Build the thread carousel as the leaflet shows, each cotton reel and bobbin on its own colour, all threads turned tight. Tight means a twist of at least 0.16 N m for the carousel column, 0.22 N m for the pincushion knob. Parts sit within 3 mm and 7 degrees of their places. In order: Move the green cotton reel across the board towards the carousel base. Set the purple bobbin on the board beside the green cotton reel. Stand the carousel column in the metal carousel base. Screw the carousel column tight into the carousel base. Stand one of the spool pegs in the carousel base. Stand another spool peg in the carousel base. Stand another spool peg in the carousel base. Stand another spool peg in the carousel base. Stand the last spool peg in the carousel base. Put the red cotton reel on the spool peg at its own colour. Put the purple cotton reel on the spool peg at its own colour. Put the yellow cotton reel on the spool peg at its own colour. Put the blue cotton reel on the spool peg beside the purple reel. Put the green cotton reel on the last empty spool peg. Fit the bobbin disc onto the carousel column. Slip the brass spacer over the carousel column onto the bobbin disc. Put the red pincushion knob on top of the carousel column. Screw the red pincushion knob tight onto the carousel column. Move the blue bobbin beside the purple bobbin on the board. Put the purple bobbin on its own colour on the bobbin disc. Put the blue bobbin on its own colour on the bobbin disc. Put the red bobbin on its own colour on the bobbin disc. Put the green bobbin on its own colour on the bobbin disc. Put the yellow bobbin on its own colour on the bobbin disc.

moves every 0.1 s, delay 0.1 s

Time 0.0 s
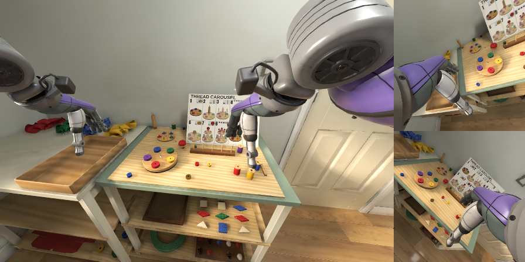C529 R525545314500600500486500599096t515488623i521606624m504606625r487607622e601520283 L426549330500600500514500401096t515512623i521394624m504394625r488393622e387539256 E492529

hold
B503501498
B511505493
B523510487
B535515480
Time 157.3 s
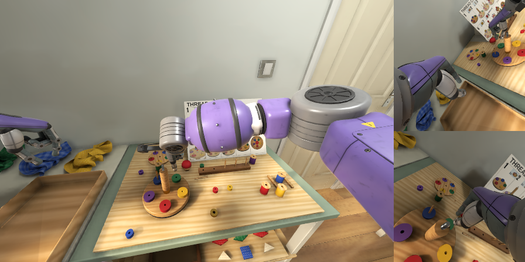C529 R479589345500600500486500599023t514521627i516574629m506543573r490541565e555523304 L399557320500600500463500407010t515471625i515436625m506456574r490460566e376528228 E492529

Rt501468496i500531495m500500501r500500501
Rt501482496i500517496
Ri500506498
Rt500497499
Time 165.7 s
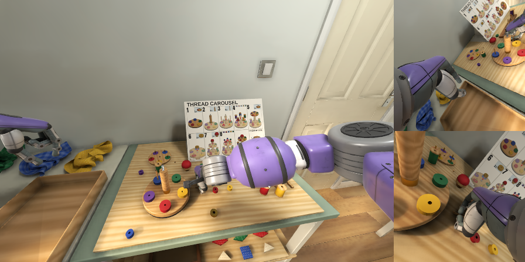C529 R503614340500600500478500598000t517536606i520555606m506544565r490542558e578538300 L399557320500600500463500407010t515471625i515436625m506456574r490460566e376528228 E492529

Rt500493501i499510502m500499504r500499503
Rt500492501i498511502m500500506r500499505
Rt501493501i498511502m500500506r500499506
Rt500495501i497508502m500500505r500499505
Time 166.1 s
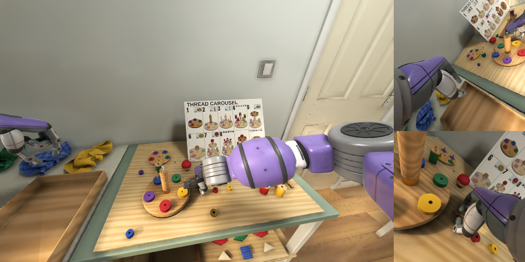C529 R503614339500600500478500598010t517528606i518564606m506544570r490541562e578538300 L399557320500600500463500407010t515471625i515436625m506456574r490460566e376528228 E492529

Rt500499502i498504502m500500504r500499504
R503502501500499499500t500503500i500497500m500500502r500500501
R506502502500498499500t501512496i502488496m500500498r500500498
R509502503500497500500t502520491i504481491m500500497r500500497
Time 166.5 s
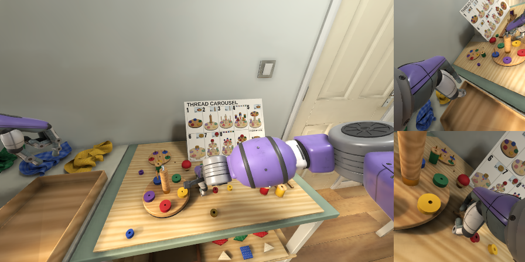C529 R504614340501600500477500597006t518531605i518561606m507543573r490540565e579538299 L399557320500600500463500407010t515471625i515436625m506456574r490460566e376528228 E492529

R509502502500497500500t502517492i503485492m500500497r500500497
R508501502500497500500t499493503i498509505m500500502r500500502
R506502502499497500500t499491503i498511505
Rt499489504i498512505r500500503
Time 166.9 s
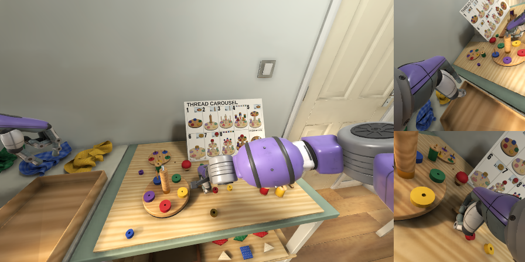C528 R507615341500600500472500596003t518534605i519559605m507543573r490540565e582538298 L399557320500600500463500407010t515471625i515436625m506456574r490460566e376528228 E492529

R503504501i498510505m500500502
R502505500500500499500i498508504
hold
hold
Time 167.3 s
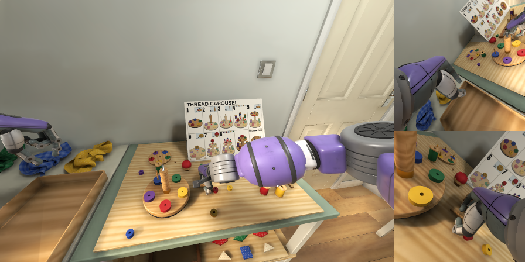C528 R508614341501600501471500596009t518529606i518564607m507543575r490540566e582537298 L399557320500600500463500407010t515471625i515436625m506456574r490460566e376528228 E492529

Rt499498501
hold
Ri498505504
Ri499505504
Rt500499501
Ri499504504
hold
R501506500t500500501
hold
Rt500501500
hold
hold
hold
Rt500501499i498504504
hold
hold
Rt500500501
Rt500500501
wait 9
Ri498505505
hold
hold
hold
Ri498505504
hold
hold
hold
hold
hold
Ri498506503
hold
hold
hold
hold
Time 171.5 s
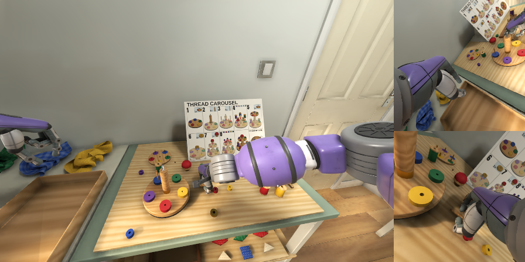C528 R508614341500600501471499596009t517530606i518564608m507543575r490540566e582537298 L399557320500600500463500407010t515471625i515436625m506456574r490460566e376528228 E492529

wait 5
Rt500499500
hold
hold
hold
R501503499
R501500499
R501497500
R501494501i499503503
R500491500
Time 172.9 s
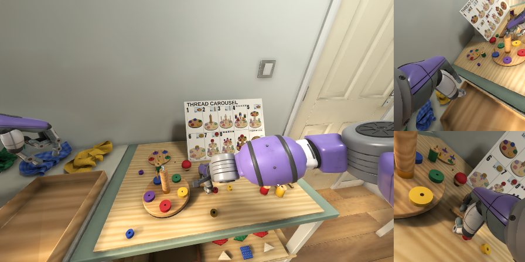C529 R508613341501600500472500596011t517530606i517568611m507543575r490540566e583536298 L399557320500600500463500407010t515471625i515436625m506456574r490460566e376528228 E492529

R500488500t500501500i500497498
R500487500t500501500i501496497
R500487500i501496497
R500492500
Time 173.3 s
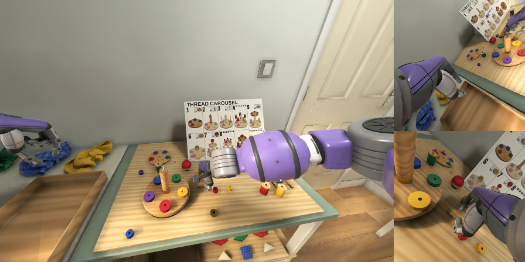C529 R508608341501600500472500596009t517530606i517565609m507543575r490540566e584534297 L399557320500600500463500407010t515471625i515436625m506456574r490460566e376528228 E492529

R500497500
hold
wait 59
R501503500
R502507501500501501500
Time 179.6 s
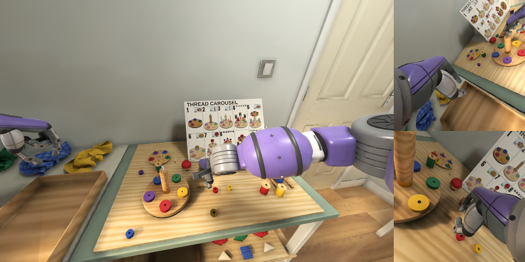C529 R508607341501600500472500596008t517531606i518564608m507543575r490540566e584533297 L399557320500600500463500407010t515471625i515436625m506456574r490460566e376528228 E492529

R503512501500502501500e498504501
R504515501500502500500
R504514501500502500500
R504511501500502500500
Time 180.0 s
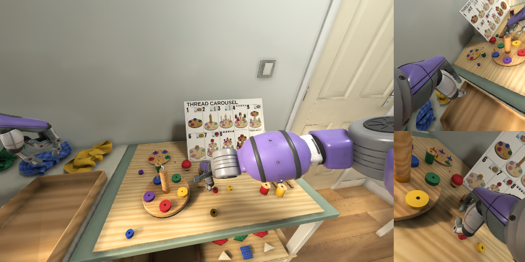C529 R509612341501600500474500597008t517531606i518564608m507543575r490540566e584535297 L399557320500600500463500407010t515471625i515436625m506456574r490460566e376528228 E492529

R503508501
R501504500500501500500
hold
Rt500499500
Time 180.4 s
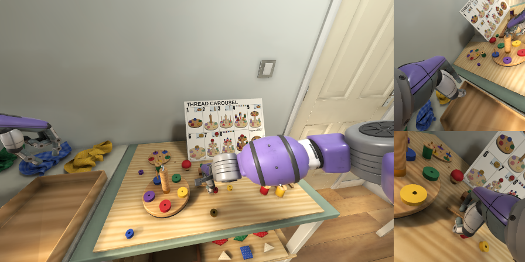C529 R510614342500600500476500597008t517531606i518563607m507543575r490540566e584537297 L399557320500600500463500407010t515471625i515436625m506456574r490460566e376528228 E492529

Rt500501499i500497499m500500498r500500499
Rt501505498i501494498m500500497r500500497
R500502500t501505498i501494498m500500497
Rm500500497r500500497
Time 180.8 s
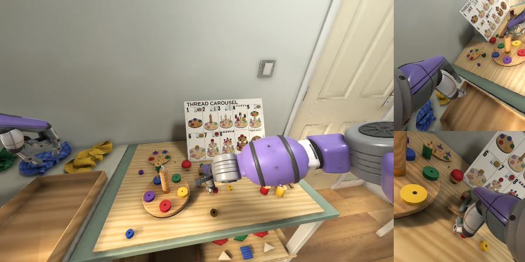C529 R510614341500600500476500597002t518534605i519558606m507543572r490540564e583537297 L399557320500600500463500407010t515471625i515436625m506456574r490460566e376528228 E492529

Rt500502500i500498500m500500497r500500497
Rm500500497r500500497
Rt500501500i500499501m500500497r500500497
Rt500501500i500498501m500500497r500501497
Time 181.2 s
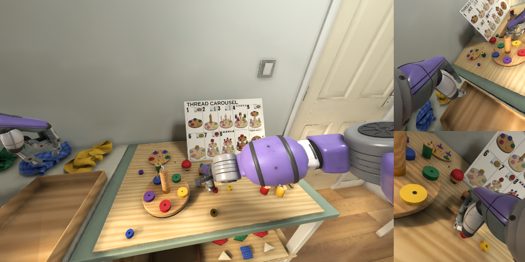C529 R510614342500600500476500597000t518536605i519557605m507543568r490540560e583537297 L399557320500600500463500407010t515471625i515436625m506456574r490460566e376528228 E492529

Rt500502500m500500497
R501498499i500498500m500500497r500501498
R501495499t500502500i500498500m500501498r500501499
R500492500
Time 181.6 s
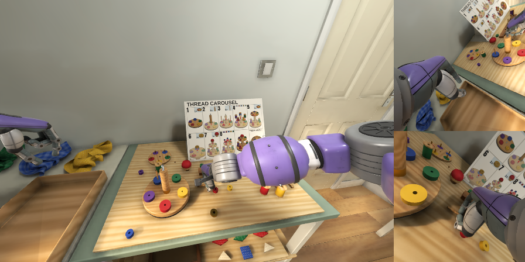C529 R510613341500600500476500597000t518538605i519555606m507544564r490542557e584536297 L399557320500600500463500407010t515471625i515436625m506456574r490460566e376528228 E492529

R499490501i500498500
R500489501t500502499
R500489500t500503499
R500487500i501497499
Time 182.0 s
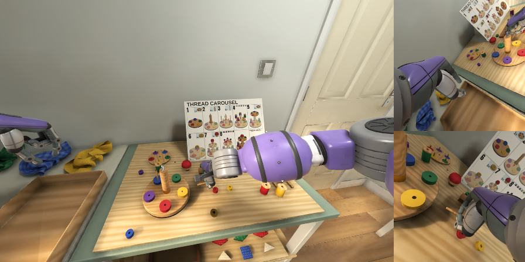C529 R510609341500600500476500597000t518538605i519555607m507544564r490542557e584534297 L399557320500600500463500407010t515471625i515436625m506456574r490460566e376528228 E492529

R500487500
R500492500
R500497500t500503499
hold
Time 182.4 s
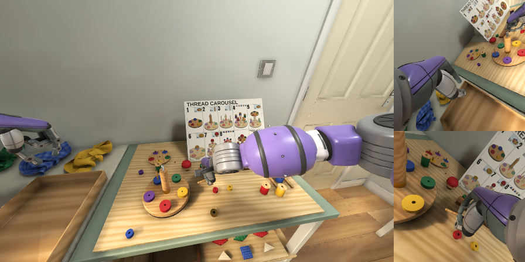C529 R510606341500600500476500597000t518538606i519554607m507544564r490542557e585532296 L399557320500600500463500407010t515471625i515436625m506456574r490460566e376528228 E492529

Ri500497498
R500499500500500501500 L501500500t500498499i500502500
R499496499499499505500 L505498500t500495499
R498492498497498510500 L512496501t501488497i501509498m500500498r500500498
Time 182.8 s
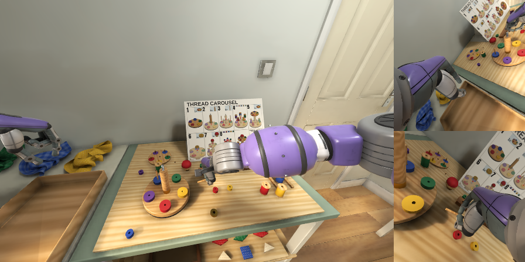C529 R510605341499600500476500597000t518538606i519554607m507544564r490542557e585532296 L399557320500600500463500407008t515470624i515437625m506456574r490460566e376528228 E492529

R496486495494495518500 L522492501500499500500t500499500i500502500m500501500r500500501
R494479494492494526500 L532489501t500494498i501508498m500500499r500500499
R491471491490493529500e528499480 L542484502500498500500t499506501i499496501m500500501r500500501
R487465490489493530500e522496483 L551481503
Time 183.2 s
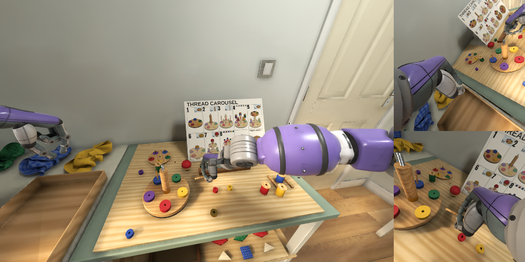C529 R506596338467593487467501595000t518538606i519554607m507544564r490542557e596533289 L412552320500600500465500406000t515463623i516443624m506457573r490460565e378526232 E492529

R485461489488493530500 L555480503500499500500e510482524
R484461488487493530500 L557480503500499500500t500502501e513478526
R483459489487493530500 L559478503500499500500
R483462489486493529500 L559479503500499500500
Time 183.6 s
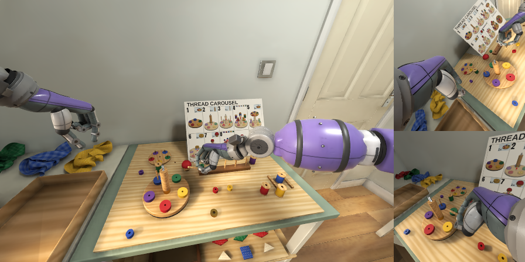C529 R498579332434568468457502590000t518538606i519554607m507544564r490542557e602535284 L436544322499600500466500406007t515469624i515438625m506456574r490460566e383518243 E492529

R482461488484493529500 L559478504500499499500
R481462487483493528500 L558478503500498499500
R482464488483493528500e490545500 L557479503e532473530
R483467489483493528500e485554499 L558480503500499500500e535479533
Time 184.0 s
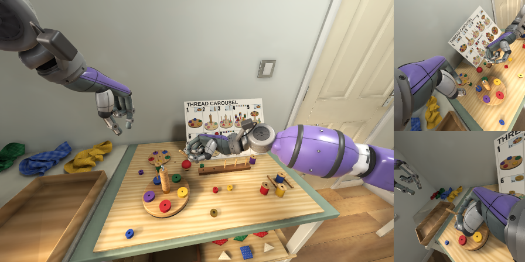C529 R490562327419529449448503585000t518538606i519554607m507544564r490542557e600550284 L461535323500600500468500405006t515469624i515438625m506456574r490460566e394508257 E492529

R486475490482493527500e479559497 L557481503500499500500e537483532
R488481493481493525500e474558494 L552485502500499500500
R492488495485495520500e476547493 L540494502501498500500
R495494497490497513500e483531494 L527503501
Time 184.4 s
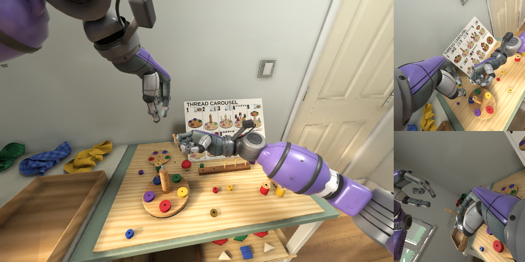C529 R485551323421488440440503580000t518538606i519554607m507544564r490542557e591572282 L482529324499600500470500404006t515469624i515438625m506456574r490460566e409501268 E492529

R497498498495498507500e490517496 L514509501
L505509500
hold
L499502500
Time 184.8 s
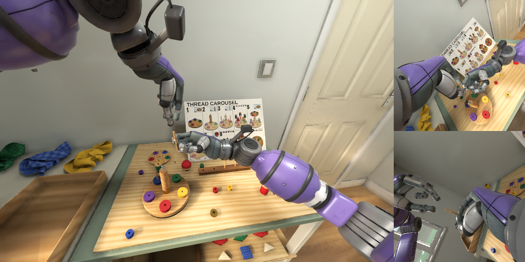C529 R485551323423481440438503578000t518538606i519554607m507544564r490542557e589576281 L486532324500600500471500404006t515469624i515438625m506456574r490460566e411501270 E492529

hold
hold
R498499499500500505500e491514496
R498499499500500510500e483526492
R498501499500500510500
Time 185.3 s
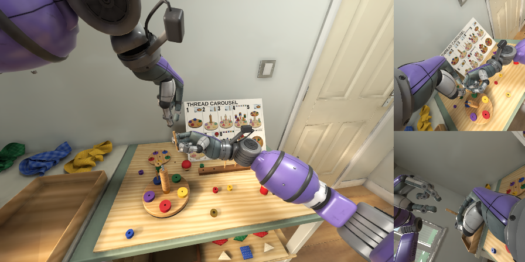C529 R484550323424477439438500578000t518538606i519554607m507544564r490542557e585581280 L486532324500600500471500404006t515469624i515438625m506456574r490460566e411501270 E492529

R499501500500500506500e487516494
R500500500500500503500
hold
R500500500
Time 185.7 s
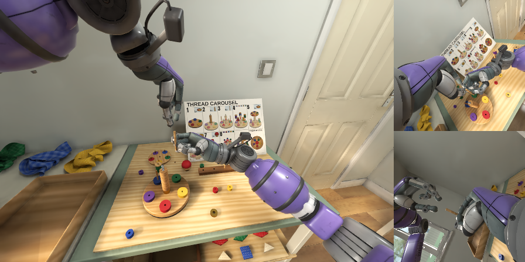C529 R484550323426471440438495578000t518538606i519554607m507544564r490542557e582586278 L486532324500600500471500404006t515469624i515438625m506456574r490460566e411501270 E492529

hold
hold
L500504500
L500508500499499500500
L500514499
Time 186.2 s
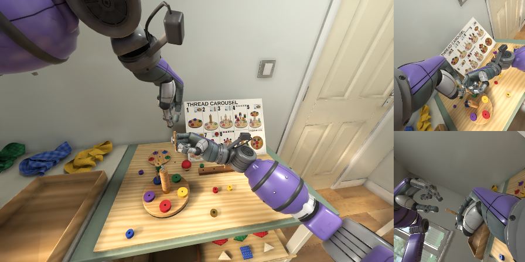C529 R484550323426471439438495578000t518538606i519554607m507544564r490542557e582585278 L485534324500600500471500404006t515469624i515438625m506456574r490460566e411502270 E492529

L500518499
L500518500
L501514500
L501509500
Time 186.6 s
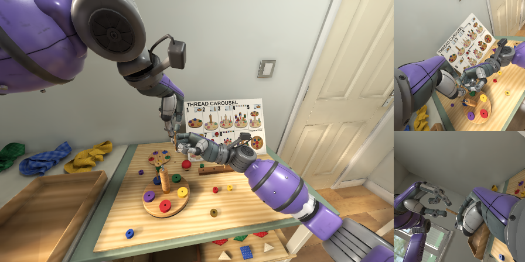C529 R484550323426471439438495578000t518538606i519554607m507544564r490542557e582585278 L486541324500600499472499404006t515469624i515438625m506456574r490460566e410505271 E492529

L500505500
Rt501504498
hold
hold
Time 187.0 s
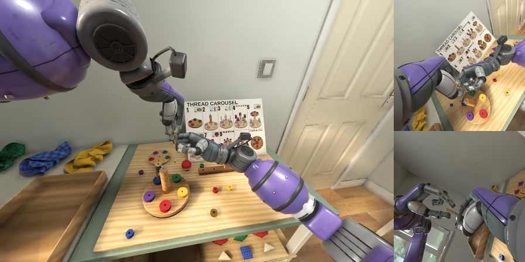C529 R484550323426471439438495578000t518538606i519554607m507544564r490542557e582585278 L486542324500600499472499404006t515469624i515438625m506456574r490460566e410505271 E492529

Lt500494500i500504500
hold
Lt500494500i500505500
Lt500495500i500505500
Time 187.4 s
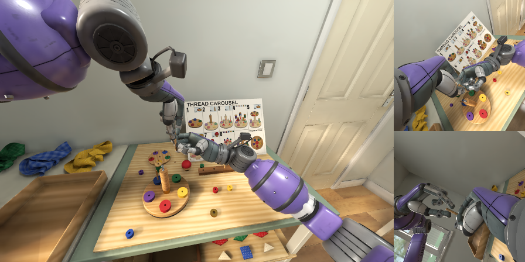C529 R484550323426471439438495578000t518538606i519554607m507544564r490542557e582585278 L486542324500600499472499404000t515463625i516442625m506456574r490460566e410505271 E492529

Lt500495500i500505500
Lt500499500i500503500
Lt501497499i501503499m500500499r500500499
Lm500500498r500500498
